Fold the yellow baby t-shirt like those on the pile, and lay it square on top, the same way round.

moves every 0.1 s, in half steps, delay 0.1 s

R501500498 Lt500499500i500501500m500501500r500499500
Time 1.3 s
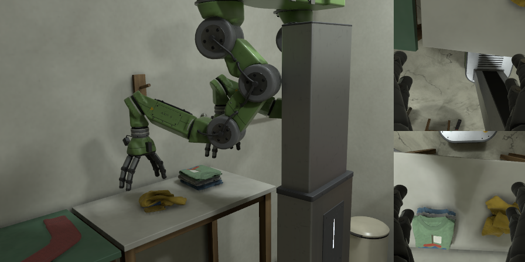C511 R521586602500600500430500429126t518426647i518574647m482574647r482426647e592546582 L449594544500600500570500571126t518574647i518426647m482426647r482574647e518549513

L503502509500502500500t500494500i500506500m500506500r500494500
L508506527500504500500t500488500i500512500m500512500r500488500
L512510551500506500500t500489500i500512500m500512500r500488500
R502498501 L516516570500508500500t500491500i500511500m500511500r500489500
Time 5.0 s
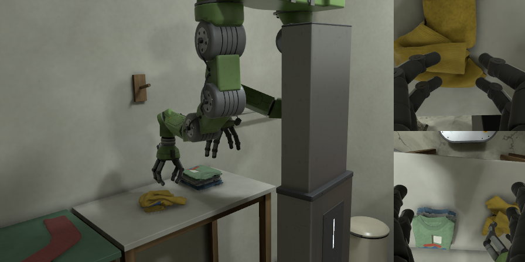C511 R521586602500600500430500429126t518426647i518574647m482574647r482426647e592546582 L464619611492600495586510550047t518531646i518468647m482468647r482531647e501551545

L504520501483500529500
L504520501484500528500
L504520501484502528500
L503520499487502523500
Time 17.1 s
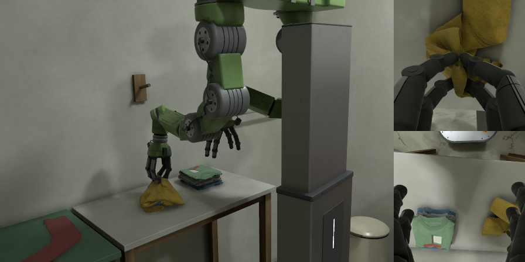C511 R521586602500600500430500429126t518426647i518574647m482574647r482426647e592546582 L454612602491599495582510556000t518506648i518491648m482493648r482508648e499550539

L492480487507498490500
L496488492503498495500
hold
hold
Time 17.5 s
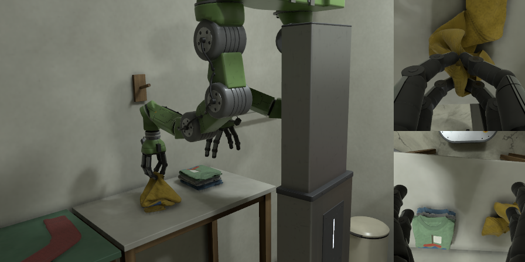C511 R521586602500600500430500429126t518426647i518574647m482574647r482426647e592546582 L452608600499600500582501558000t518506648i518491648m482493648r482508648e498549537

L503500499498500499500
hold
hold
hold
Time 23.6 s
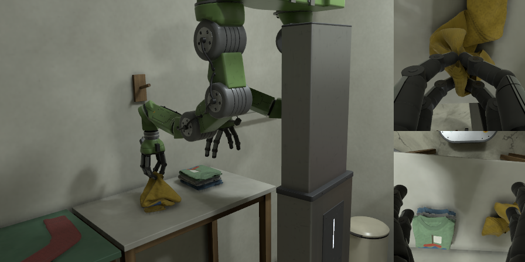C511 R521586602500600500430500429126t518426647i518574647m482574647r482426647e592546582 L451608599501600501582499558000t519506647i518491648m482493648r482508648e497548537

L466484475507500490500
L463482473508500488500
L463480473508500488500
L463480473508500488500
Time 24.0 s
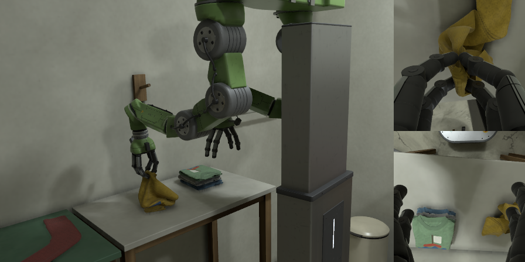C511 R521586602500600500430500429126t518426647i518574647m482574647r482426647e592546582 L444605594509599506581489557000t519506647i518491648m482493648r482508648e494547536

L463484473509500489500
L463490473509500489500
L461498472508500488500r500453463
L461508469508500488500
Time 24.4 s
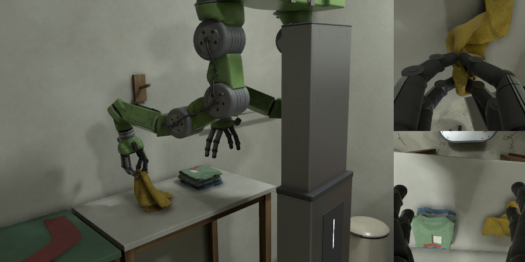C511 R521586602500600500430500429126t518426647i518574647m482574647r482426647e592546582 L436602589517598513580479557000t519506647i518491648m482493648r482508648e488544535

L459516468508500488500
L459520468509500487500
L459518468511500488500
L461518469509500489500
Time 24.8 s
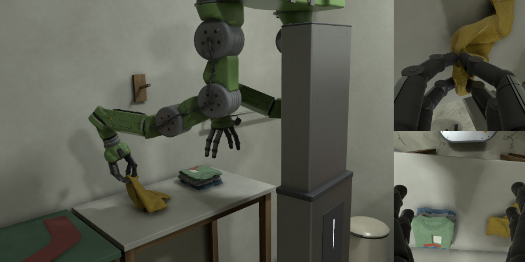C511 R521586602500600500430500429126t518426647i518574647m482574647r482426647e592546582 L427606583527595519577467555000t519506647i518491648m482493648r482509648e479543534

L461520472507500490500
L468516476506500492500
L478510483506500494500
L489504491
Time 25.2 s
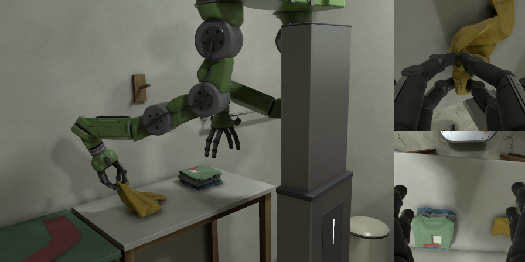C511 R521586602500600500430500429126t518426647i518574647m482574647r482426647e592546582 L419609577534591524574459552000t519506647i518491648m482493648r482509648e469541533

hold
hold
hold
hold
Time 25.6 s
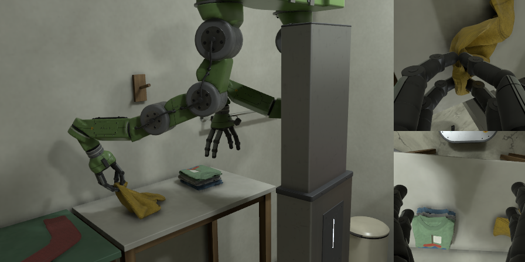C511 R521586602500600500430500429126t518426647i518574647m482574647r482426647e592545582 L418610577534591525574458552000t519506647i518491648m482493648r482509648e468540533

hold
L503498499
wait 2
L502516494499502502500
L498534489498504503500
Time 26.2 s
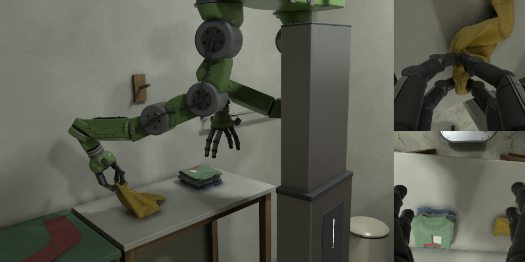C511 R521586602500600500430500429126t518426647i518574647m482574647r482426647e592545582 L418610577534591524574458552000t519506647i518491648m482493648r482509648e468540533

L497542486498506503500
L496540485497506505500
L498542484497506505500
L497540486497506505500
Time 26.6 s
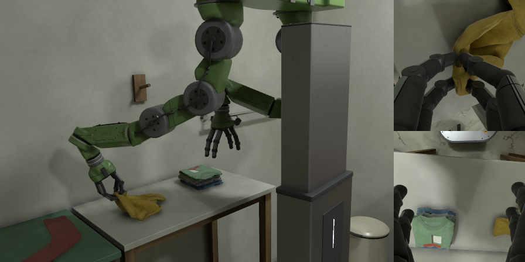C511 R521586602500600500430500429126t518426647i518574647m482574647r482426647e592546582 L417619574533592521578461550000t519506647i518491648m482493648r482509648e467543533

L498540484496506507500
L497536486496506507500t500467478i500546465m500545465r500454464
L499524490t500480486i500533478m500531478r500467477
Lt500507497i500501495m500499495r500499494
